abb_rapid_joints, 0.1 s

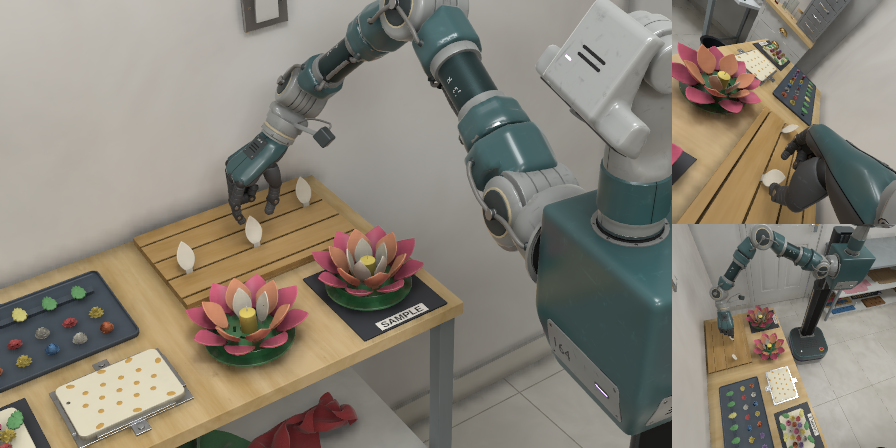R joints 7 118 -75 77 27 44 68, 262 -684 88, 4 -6 -100, 99 14 3, 23, tips 15 21 124, 15 73 125, 6 44 74, -10 40 66, -21 39 59. Torso joints 663. Base. Camera 659 681 1035, -30 -76 -57, -91 40 -5
MoveAbsJ [7.2,118.4,-75.0,76.6,26.9,44.1,68.2], vmax, fine, tool0;
g_MoveTo 22.5;
Set_thumb [14.6,20.8,124.4];
Set_index [15.2,73.0,125.2];
Set_middle [6.1,43.6,74.1];
Set_ring [-10.1,40.1,65.8];
Set_little [-21.5,39.3,59.2];
Set_torso [663.4];
Set_base [0.0,0.0,0.0];

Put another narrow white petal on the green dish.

MoveAbsJ [7.1,118.2,-74.9,76.1,26.8,44.3,68.3], vmax, fine, tool0;
g_MoveTo 22.2;
Set_thumb [14.8,21.4,124.4];
Set_index [15.1,72.9,125.1];
Set_middle [5.8,43.7,73.9];
Set_ring [-10.1,40.2,65.6];
Set_little [-21.2,39.3,59.2];
